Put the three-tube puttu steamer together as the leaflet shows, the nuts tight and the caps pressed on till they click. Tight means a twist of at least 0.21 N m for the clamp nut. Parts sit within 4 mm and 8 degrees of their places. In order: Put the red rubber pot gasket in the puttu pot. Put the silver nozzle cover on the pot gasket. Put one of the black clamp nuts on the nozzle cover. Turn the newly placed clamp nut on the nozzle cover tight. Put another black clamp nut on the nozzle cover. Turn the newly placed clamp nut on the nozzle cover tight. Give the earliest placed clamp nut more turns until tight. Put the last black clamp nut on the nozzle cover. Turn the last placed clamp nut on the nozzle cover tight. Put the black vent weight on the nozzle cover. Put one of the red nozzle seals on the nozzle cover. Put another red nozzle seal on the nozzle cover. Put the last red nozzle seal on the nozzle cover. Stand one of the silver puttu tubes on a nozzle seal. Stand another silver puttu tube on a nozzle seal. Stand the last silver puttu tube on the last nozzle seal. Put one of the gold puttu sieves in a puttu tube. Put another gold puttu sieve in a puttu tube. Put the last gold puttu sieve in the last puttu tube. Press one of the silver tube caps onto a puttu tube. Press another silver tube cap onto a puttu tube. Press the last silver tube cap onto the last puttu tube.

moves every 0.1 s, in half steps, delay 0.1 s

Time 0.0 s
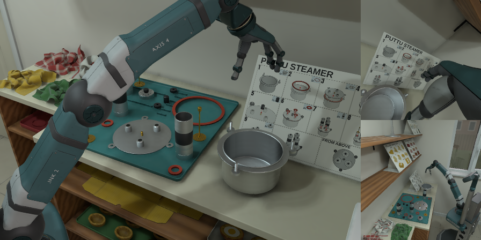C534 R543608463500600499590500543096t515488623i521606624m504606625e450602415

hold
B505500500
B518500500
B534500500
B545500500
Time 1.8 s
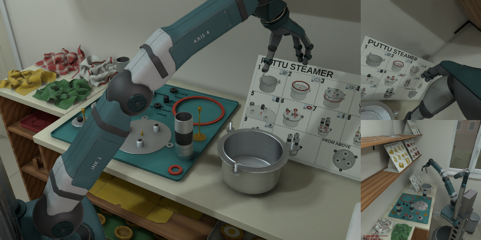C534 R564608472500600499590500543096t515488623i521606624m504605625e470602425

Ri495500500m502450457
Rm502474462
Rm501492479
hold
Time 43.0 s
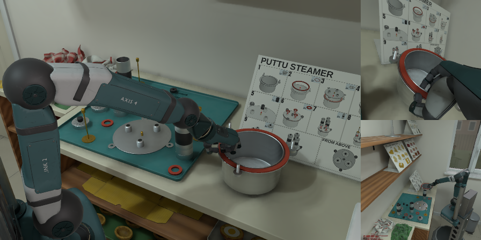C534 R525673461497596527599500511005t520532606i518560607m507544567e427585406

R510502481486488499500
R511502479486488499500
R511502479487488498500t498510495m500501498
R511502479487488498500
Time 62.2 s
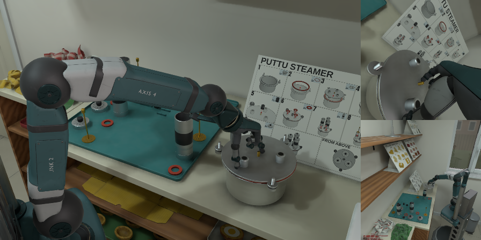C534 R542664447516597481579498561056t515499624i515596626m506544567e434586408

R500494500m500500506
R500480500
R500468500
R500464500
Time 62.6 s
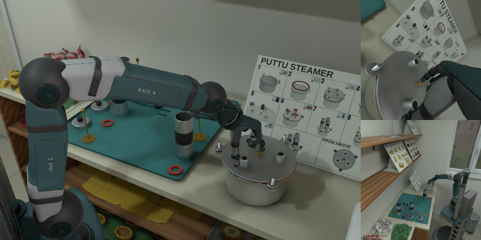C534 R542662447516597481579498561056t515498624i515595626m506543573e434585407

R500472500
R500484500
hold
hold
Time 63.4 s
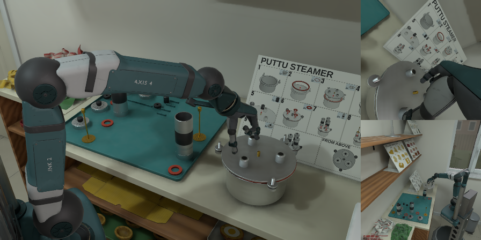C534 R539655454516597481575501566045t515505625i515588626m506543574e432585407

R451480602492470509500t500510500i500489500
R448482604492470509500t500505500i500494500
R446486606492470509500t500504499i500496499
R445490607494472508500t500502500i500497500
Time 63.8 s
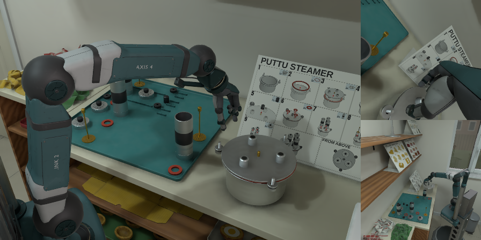C534 R529651473514597478559510580030t515515625i515577626m506543574e434586410

R442496607497474505500t500503500
R439500607500474503500t500500501i500499500
R438508605501476502500t500509499i500491499m500500499
R438516602503480500500t500502500i500499500m500500501
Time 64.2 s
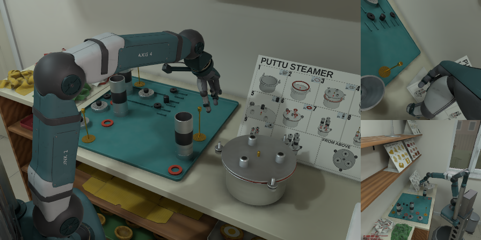C534 R518650494516596478542513590026t515517625i515574625m506543574e437587416

R437522598507482499500t500507499i500494499m500500499
R434526598510484499500t500498500i500504500m500500501
R434530595511486498500
R436536594511486498500
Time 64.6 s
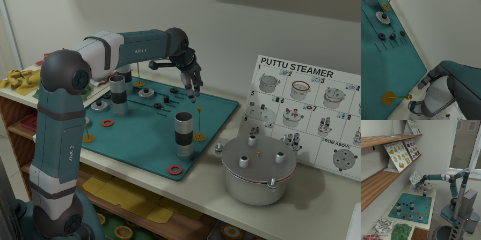C534 R506655514519597484530509595020t515522624i516571625m506543574e439588423

R435538592511486498500
R433542591511488501500
R433546588510488502500
R436550585507488502500
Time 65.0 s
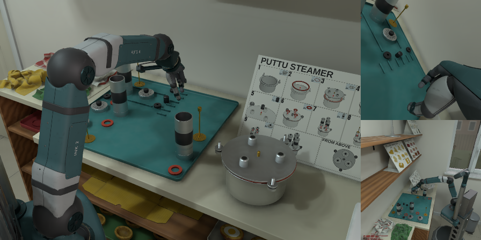C534 R494663533520598493521502598024t515520624i515574625m506543574e439591431

R437554582505488503500
R435558581504488502500
R437558577503490503500
R441558573501490504500
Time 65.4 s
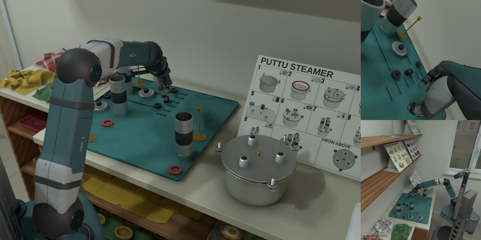C534 R481674550519598497513500599024t515520624i515574625m506543574e440595442

R452548558
R463536543501494502500
R477518523
hold
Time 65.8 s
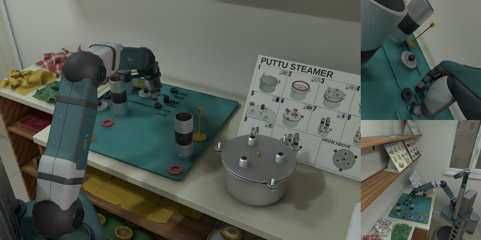C534 R473683561518598498508501600024t515520624i515574625m506543574e440602452

hold
hold
R500518503
R504534505
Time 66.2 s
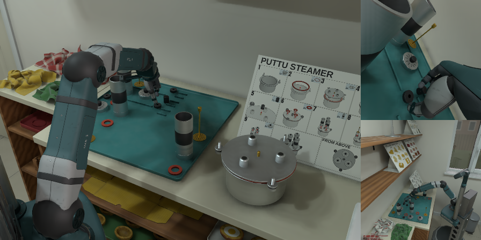C534 R472683561518598499508500600024t515520624i515574625m506543574e439602453

R503540503
R501534502
R499522498
hold
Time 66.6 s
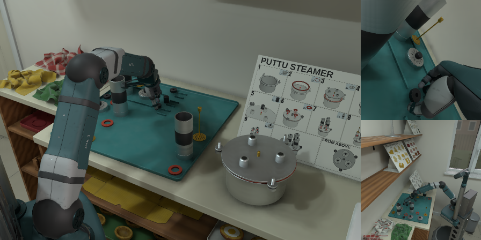C534 R472690562518598498508500600024t515520624i515574625m506543574e440604456

R500500500
hold
Rt500505500i500496500
hold
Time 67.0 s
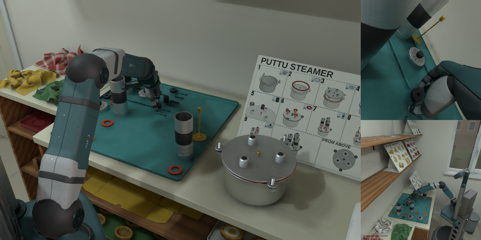C534 R472691562518598498508500600023t515520624i515574625m506543574e440605456

Rt500505500i500496500
Rt500504500i500496500
Rt500503500
Rt500503500i500496500
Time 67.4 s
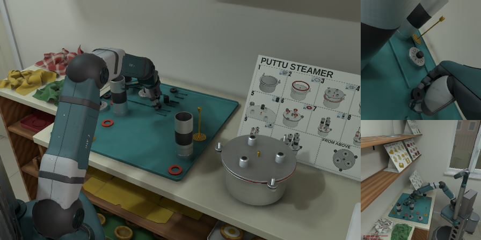C534 R472691562518598498508500600015t515526624i516569625m506543574e440605456

Rt500499500i500496500
Rt500502500i500498500
Rt500506499i500495499m500500498
Rt501511497i501492497m500500497
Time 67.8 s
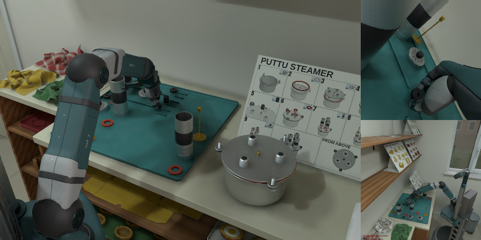C534 R472691562518598498508500600014t515526624i516567626m506543574e440605456

R500496500m500500497
R500476500t500511498i501490498m500500497
R502454496t500510498m500500497
R512438474500504500500t500508498i501491498m500500497
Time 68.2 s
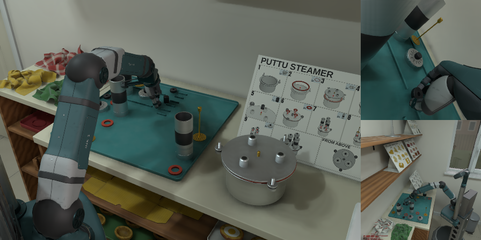C534 R472688562518598498508500600011t516529624i515567625m507543570e440604455

R526432451500508500500t500504499i501494499m500500497
R537432430500510500500t500503499i501495499m500500497
R543438419500512500500t500505499m500501498
R547444414500514500500t500506499i501494499
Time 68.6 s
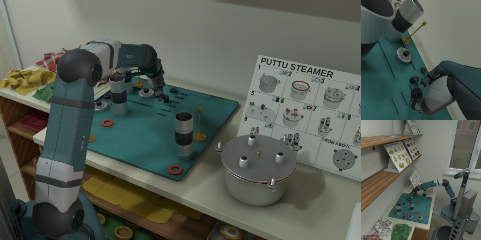C534 R478675551518598498513500599012t515528624i516567625m507544566e439597446

R547446411498514501500t500507498i500493498m500501499
R548446410498516501500t500508498i500492498m500500498
R551448410497516500500t500509498i501491498m500500498
R551450407497516500500t501510498i502490498
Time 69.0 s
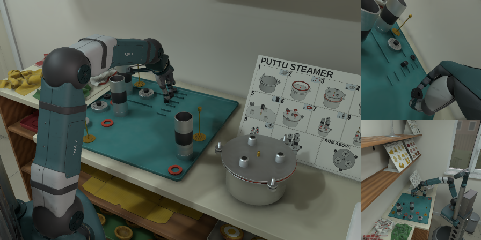C534 R486665535517598497522499597012t515528624i515566625m507545565e437590431

R551452407497518500500t500510498m500501499
R553456406500520500500i501489497
R554458404500520500500i501489497
R556462403497520500500
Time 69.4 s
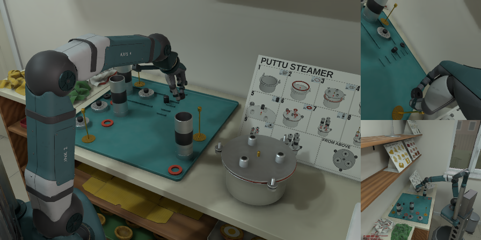C534 R497654514516599494537499593012t515529624i515566625m507545563e433586418

R556466400497522500500
R558470399497524500500
R558472399499524498500
R558476399499524498500
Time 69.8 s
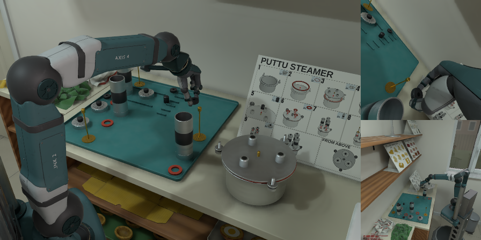C534 R507647494515599491551500586012t515528624i515566625m507545563e428585408

R558480396497526500500
R559488395498528501500
R558500399498526501500
R546532417499520498500
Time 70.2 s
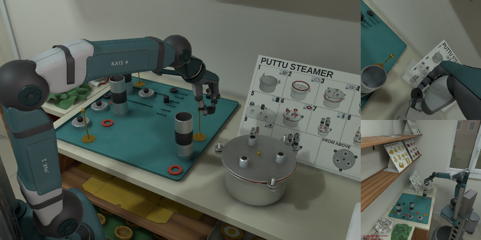C534 R518643474513599489566500575012t515528624i515566625m507545563e424585404

R534562438499514498500
R519568464499508498500
R510558484
R503534495t500509498i502491498m500500499
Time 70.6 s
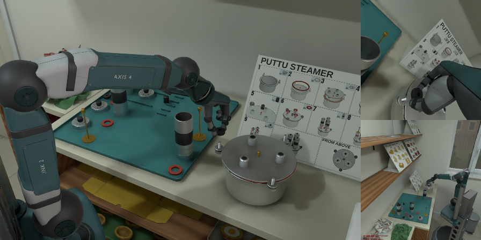C534 R523655464512598487572500569012t515528624i515566625m507545563e423585403

R503512497t499505499i501494499
Rt500504499i501495499m500499502
hold
Rm500499503
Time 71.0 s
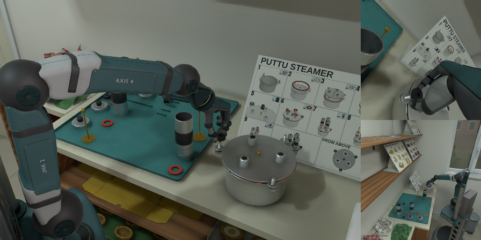C534 R523658463512598487572500569013t515528624i515567626m507545563e424585404

hold
R500502500
R502508499
R502514499
R500514500
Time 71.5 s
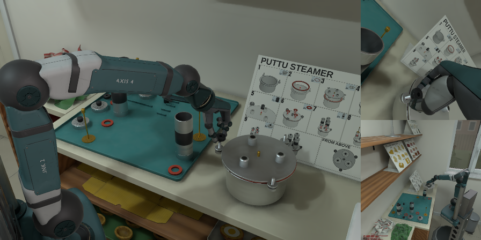C534 R523658463512598487572500569012t515528624i516566626m507544566e424585404

R500510500
Rt500506499m500500501
Rt500505499
Ri500496499
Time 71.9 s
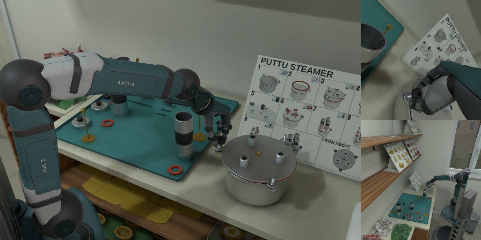C534 R523660463512598487572500569012t515528624i516566626m507544566e425585404

hold
R501502502
R501506502
R500510500
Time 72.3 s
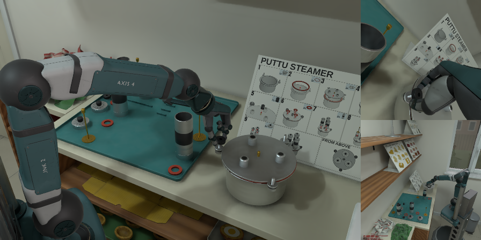C534 R523661463512598487572500569012t515528624i515566625m507544567e425585404

R500512500
R503510500
hold
Rt500506499i500496499
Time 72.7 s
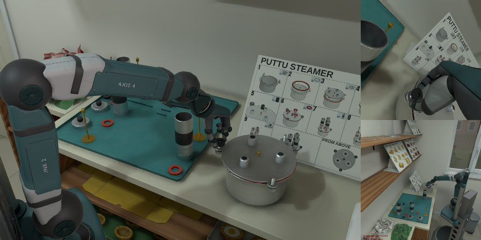C534 R523662463512598487572500569012t515527624i515566625m507544567e426585405

R500500500t500507499i500495499
Rt500509498i501494498m500500499
Rt500504499i501497499
Rt500499500i501500500m500500501
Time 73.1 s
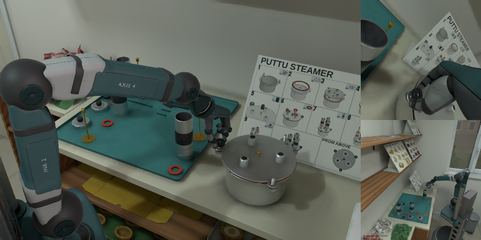C534 R523663463512598487572500569012t515528625i515566625m507544566e426585405

Rt500497500i500502500m500500501
Rt500496500i500504500
hold
Rt500498500m500500501
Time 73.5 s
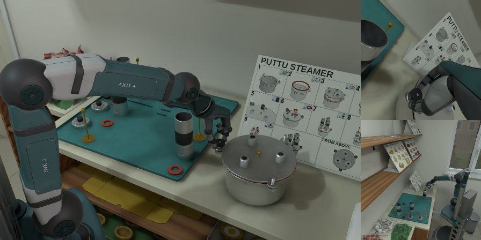C534 R523663463512598487572500569016t515525625i516568625m507544567e426585405

Ri499501500m500500504
Rm500500505
R502498499501502502500i500501500m499500505
R503494497503506503500m499500502
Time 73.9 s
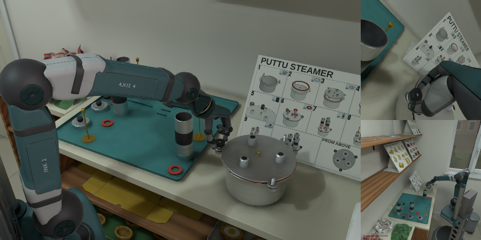C534 R523663463512598487572500569019t515523625i515570625m507544570e426585405

R503492497507510505500m500500502
R503496497508514506500
R503498497509516508500
R502500499509516508500m500500501
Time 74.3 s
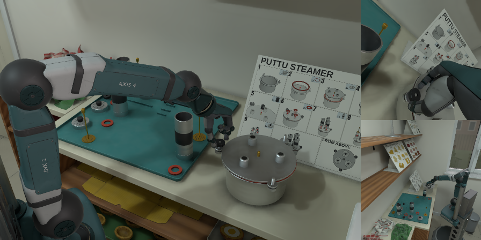C534 R524662463509599490577500564019t515523625i516571625m506544573e426585405

R502500499509516508500
R502500499508516506500
R503500497510516505500
R500500497508514503500
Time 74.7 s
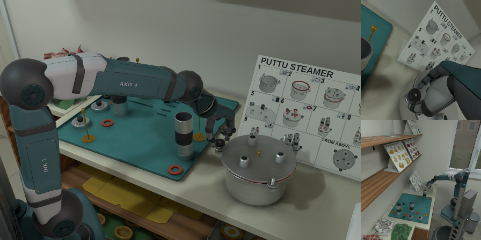C534 R524662463502600496584500554019t515523625i516571625m506543574e426585405

R505500488505512503500
R514500474501512502500
R526500475501510502500
R536500495500504500500
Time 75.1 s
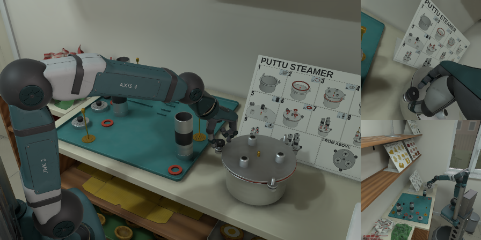C534 R525662461500600500589500546019t515523625i516571625m506543574e426585405

R528502510
R503502513500496500500
R481498512
R476498515500494500500
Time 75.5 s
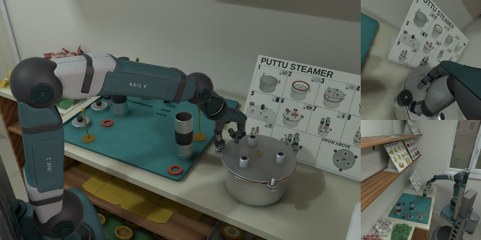C534 R530662461499600500590500544020t514522625i516571625m506543574e430585407

R481500524500492500500t504500500
R487500530500492500500
R494500532500494500500t507504499
R501500531500494500500t507506499
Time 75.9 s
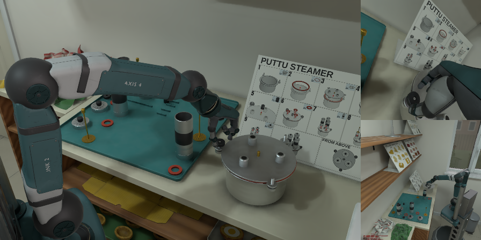C534 R526662464500600500587500549024t511518625i516571625m506543574e428585406

R488500513t505508499
R456500486502498499500t502509499
R449498473502500499500
R482498479500502500500t498500500
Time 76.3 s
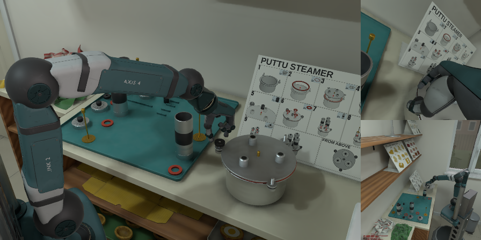C534 R524662468500600500586500552020t518522624i516571625m506543574e426585405

R515502487498506501500t497498500
R524502482498508501500
R517500474500508500500i499499500
R513500470500508500500
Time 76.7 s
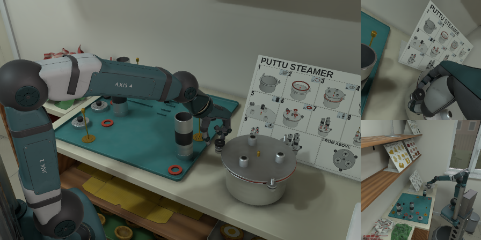C534 R521662463500600500587500549019t516524624i516573625m506543574e424585404

R506500468500508500500t499499501
R499500469500506500500i499496500
R515500487i500497500
R550502515
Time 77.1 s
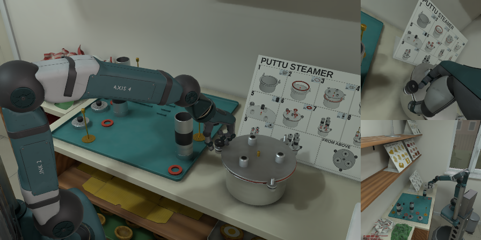C534 R522662458500600501590500544020t515522624i515572625m506543574e422585403

R553504528i501500500
R518504521500498500500i500501500
R485498513500496500500
R475496517500494500500
